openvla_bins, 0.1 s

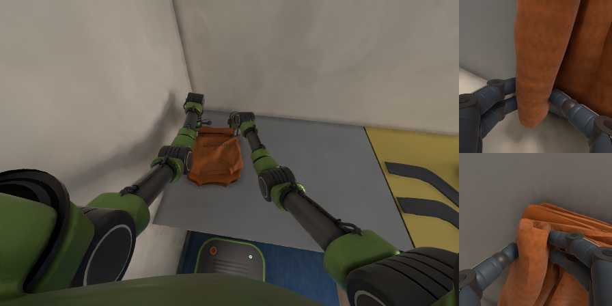R 19 -133 980, -14 38 92, 33 89 -32, 30, tips 0 -25 146, 12 22 146, -12 22 146. L -199 -142 984, -15 17 97, -4 98 -18, 29, tips 0 24 146, 12 -23 147, -12 -22 147. Base. Head 8 56. Camera 814, 0 -56 -83

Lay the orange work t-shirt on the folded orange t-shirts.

128 127 128 129 128 128 90 128 127 128 128 131 128 128 131 127 128 127 128 128 128 128 82 128 131 128 128 126 128 128 125 128 128 128 128 128 128
